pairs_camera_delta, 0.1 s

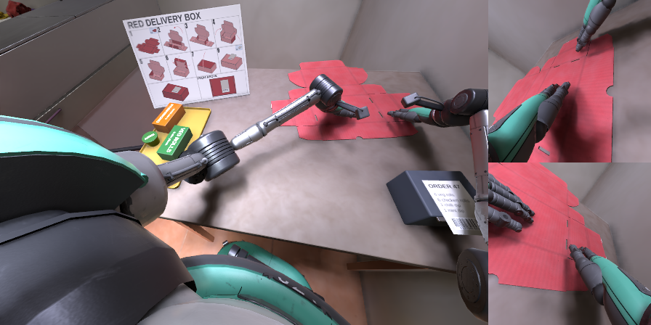R 507 -84 537, 5 60 80, 39 -75 54, 29, tips 56 104 74, 27 143 97, -1 152 103, -17 145 98, -40 123 85. L 318 -131 603, 10 54 84, -77 57 -28, 31, tips 56 -104 74, 26 -143 96, 4 -157 97, -18 -146 96, -40 -123 85. Base. Head 29 49. Camera 1255, -7 -55 -83

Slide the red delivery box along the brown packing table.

R: position x=+4 y=-3 z=+18 rotation rx=-1.6 ry=-1.6 rz=-0.6 grip=-2 thumb thumb_x=+0 thumb_y=+0 thumb_z=+0 index index_x=+0 index_y=+0 index_z=+0 middle middle_x=-1 middle_y=-2 middle_z=+2 ring ring_x=+0 ring_y=+0 ring_z=+0 little little_x=+0 little_y=+2 little_z=-2 | L: position x=-5 y=+27 z=+2 rotation rx=-2.8 ry=-4.9 rz=-1.9 grip=-15 thumb thumb_x=+0 thumb_y=+0 thumb_z=-1 index index_x=+0 index_y=+3 index_z=+3 middle middle_x=+3 middle_y=+26 middle_z=+23 ring ring_x=+1 ring_y=+3 ring_z=+5 little little_x=+0 little_y=+0 little_z=+0 | base forward=+0 left=+0 turn_left=+0.0 | head pan=-0.1 tilt=+0.0
